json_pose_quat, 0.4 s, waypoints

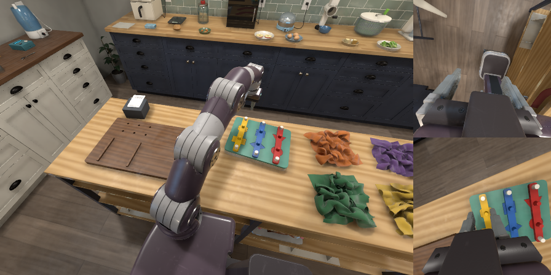R -114 -768 188, -7 -30 -95, -98 20 1, 36. L 316 231 187, 0 0 -100, 0 -100 0, 94. Base. Head -78 51. Camera -45 -77 752, 13 -61 -78, -98 -21 0
{"right": {"position": [-0.114, -0.768, 0.188], "rotation": [0.123, 0.626, -0.764, 0.095], "gripper": 0.036}, "left": {"position": [0.316, 0.231, 0.187], "rotation": [0.001, -1.000, 0.000, 0.000], "gripper": 0.094}, "base": [0.000, 0.000, 0.000], "head": [-1.363, 0.896]}

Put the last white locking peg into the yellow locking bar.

{"right": {"position": [-0.130, -0.681, 0.210], "rotation": [0.088, 0.630, -0.769, 0.069]}, "left": {"position": [0.315, 0.231, 0.187], "rotation": [0.000, -1.000, 0.000, 0.001]}}
